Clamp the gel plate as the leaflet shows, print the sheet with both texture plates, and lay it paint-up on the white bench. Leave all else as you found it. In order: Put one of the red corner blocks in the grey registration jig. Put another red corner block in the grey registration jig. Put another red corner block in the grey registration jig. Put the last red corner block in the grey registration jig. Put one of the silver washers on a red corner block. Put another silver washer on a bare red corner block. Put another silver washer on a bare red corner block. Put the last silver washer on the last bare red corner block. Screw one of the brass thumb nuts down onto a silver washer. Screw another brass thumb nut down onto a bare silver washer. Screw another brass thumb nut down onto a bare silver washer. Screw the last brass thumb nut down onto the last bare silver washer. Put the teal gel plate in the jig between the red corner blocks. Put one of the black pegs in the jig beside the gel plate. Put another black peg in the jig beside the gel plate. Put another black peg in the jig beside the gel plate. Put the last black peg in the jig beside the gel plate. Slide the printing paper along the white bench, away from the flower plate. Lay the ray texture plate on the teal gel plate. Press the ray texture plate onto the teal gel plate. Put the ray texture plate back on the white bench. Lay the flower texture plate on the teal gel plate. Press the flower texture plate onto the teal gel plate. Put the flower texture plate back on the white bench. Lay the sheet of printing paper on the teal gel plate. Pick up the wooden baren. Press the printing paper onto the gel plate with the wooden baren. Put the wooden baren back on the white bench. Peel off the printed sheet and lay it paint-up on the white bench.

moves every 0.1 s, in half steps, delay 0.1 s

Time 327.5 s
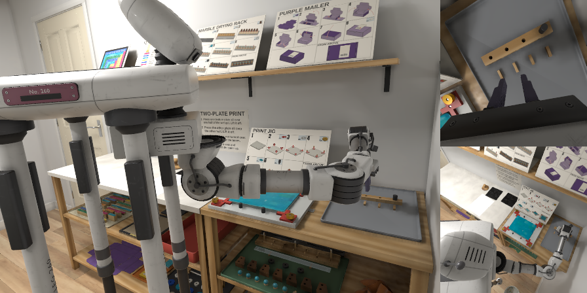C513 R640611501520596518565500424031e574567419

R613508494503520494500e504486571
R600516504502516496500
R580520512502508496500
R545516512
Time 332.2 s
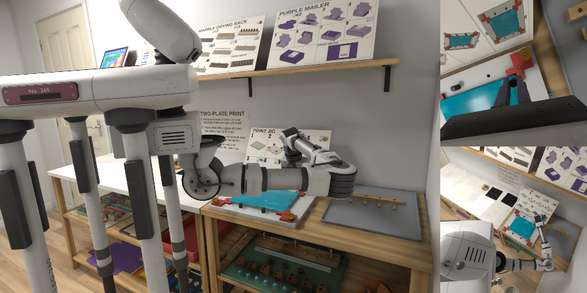C513 R572614536518595524580500440014e574570431

R455526571500482500500
R472538552
R487528527503498500500
R496510510
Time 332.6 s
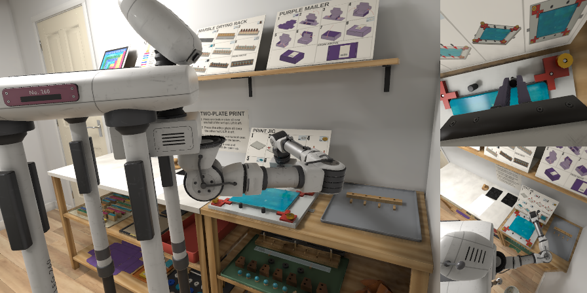C513 R567619546517595526583500445014e573573442

hold
hold
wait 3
R499506499
R497512497e500498497
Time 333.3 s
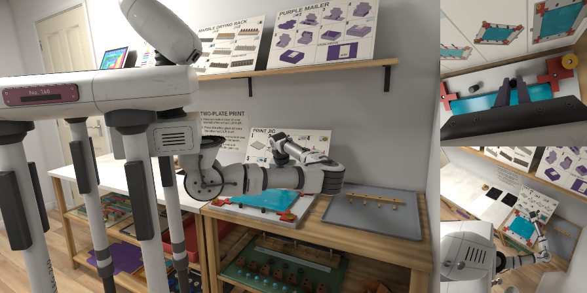C513 R567619546517595526583501445014e573573441

hold
hold
hold
R500508500
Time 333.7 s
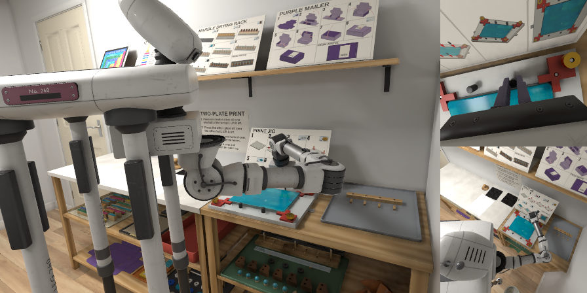C513 R567621545517595526583500445014e573573441

R500516500
R501522501
R500524500
R500514500
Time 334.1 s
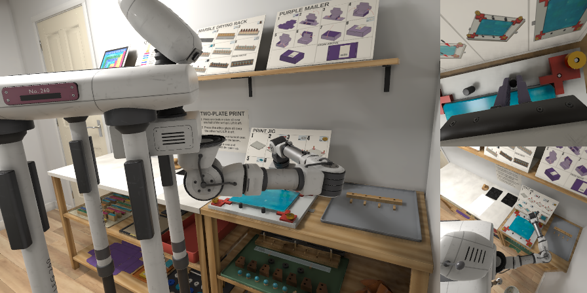C513 R567625546517595526583500445014e573575441

hold
hold
R499506499499500501514
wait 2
R500506500
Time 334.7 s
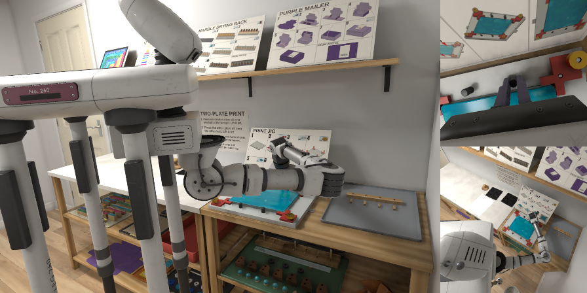C513 R566625546517595526584501445027e573575441

hold
hold
hold
hold
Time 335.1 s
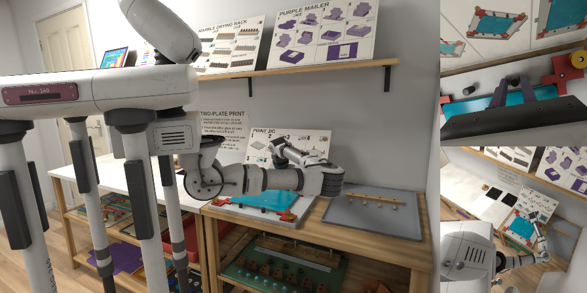C513 R566625546516595526583501445027e573575441

R506488497
R506466497
R501440499
R499428501e504458502
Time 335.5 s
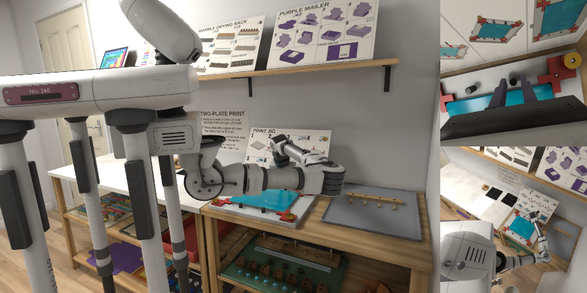C513 R567616545517595526583501445028e573572441

R500452500
R500482500
R500500500
hold
hold
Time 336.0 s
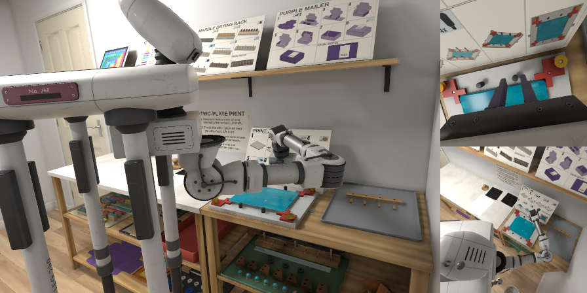C513 R567612545517595526583501445028e573568442

B495503496
B485507490
B474513482
B465518476
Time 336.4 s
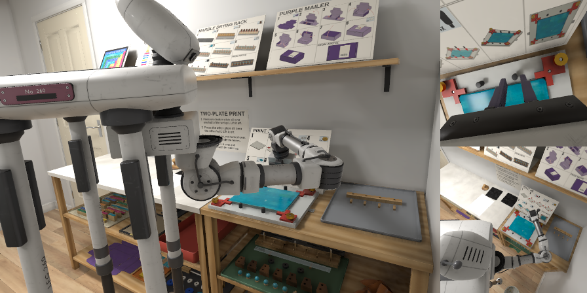C513 R564612544517595525582501442028e568568440

B457522470
B450525465
B445529461
B442531459
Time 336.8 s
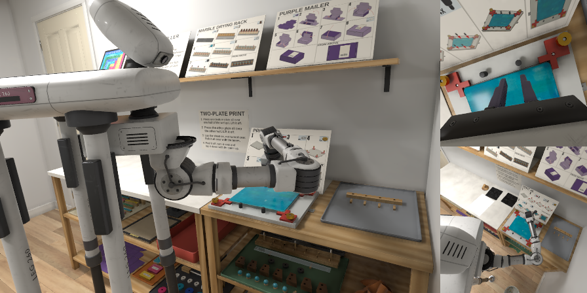C513 R553612539520595523575501433028e548568436

B440531458
B441531459
B444530460
B449527463
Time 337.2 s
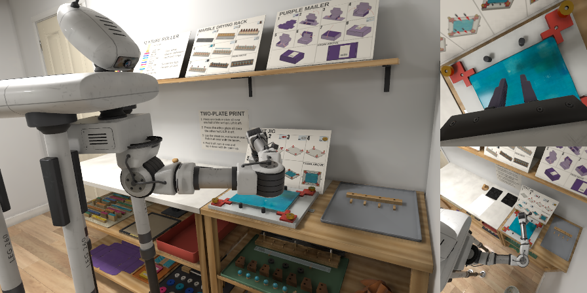C513 R540612536523595521566500425028e523568434

B454523468
B462519473
B471515479
B481510486
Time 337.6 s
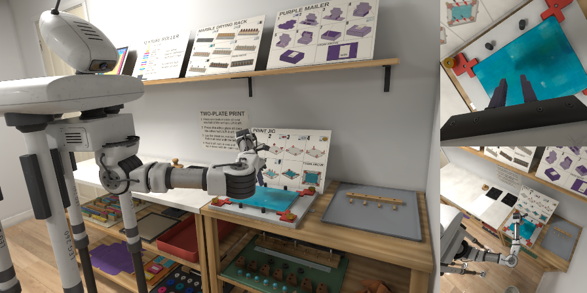C513 R533612535524595519561500420028e506568434

B491505494
hold
hold
hold
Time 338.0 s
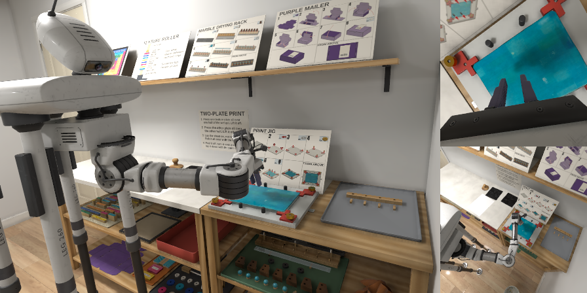C513 R533612534524595519560501420028e504568435

hold
hold
hold
R460500522501500499540
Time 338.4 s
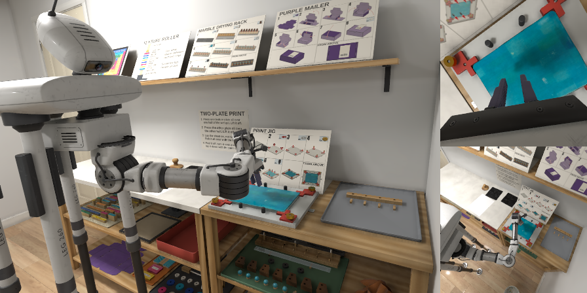C513 R532612535524595519559501420028e504568435

R420500546501498499540
R400500557501498499540e509494547
R401500556501498499540
R401500556501498499539
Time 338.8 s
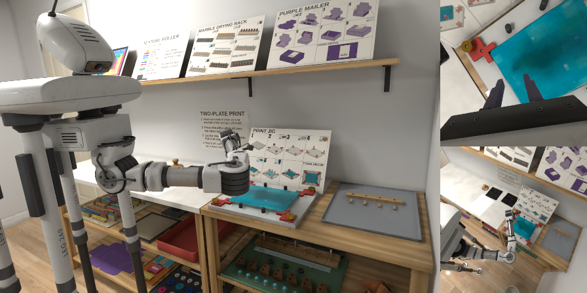C513 R514612545526595520560500420055e505568443

R401500556501498499500
R401500556501498499500e503494572
R403500554501498499500e500490575
R404500556503496497500e495496579
